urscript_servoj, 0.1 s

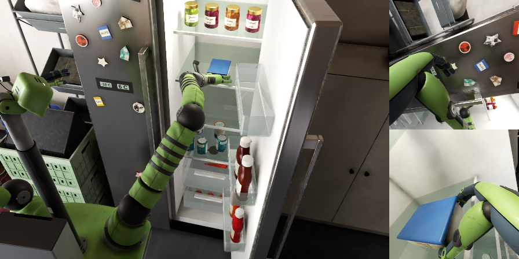R joints 22 31 29 83 70 -57 -12, 840 -471 1285, 88 -9 -47, -10 -100 0, 93, tips 15 -11 144, 23 96 144, 6 97 144. L joints -20 -38 10 138 -39 4 132, 388 96 1511, 46 -88 10, -87 -43 25, 118, tips 15 27 141, 23 -110 144, 6 -110 144. Torso joints 541. Camera -575 -543 2161, 74 10 -66, 14 -99 1
servoj([0.3904, 0.5447, 0.5017, 1.4462, 1.2222, -1.0005, -0.2115]) # right
rq_move(55) # right
set_thumb([0.015, -0.011, 0.144]) # right
set_index([0.023, 0.096, 0.144]) # right
set_middle([0.006, 0.097, 0.144]) # right
servoj([-0.3552, -0.6681, 0.1668, 2.4044, -0.6767, 0.0691, 2.3092]) # left
rq_move(0) # left
set_thumb([0.015, 0.027, 0.141]) # left
set_index([0.023, -0.110, 0.144]) # left
set_middle([0.006, -0.110, 0.144]) # left
set_torso([0.541])

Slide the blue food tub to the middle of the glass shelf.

servoj([0.3973, 0.5308, 0.5058, 1.4630, 1.2316, -0.9973, -0.2130]) # right
rq_move(87) # right
set_thumb([0.016, 0.001, 0.146]) # right
set_index([0.023, 0.089, 0.144]) # right
set_middle([0.006, 0.091, 0.143]) # right
servoj([-0.3532, -0.6676, 0.1680, 2.4043, -0.6764, 0.0686, 2.3097]) # left
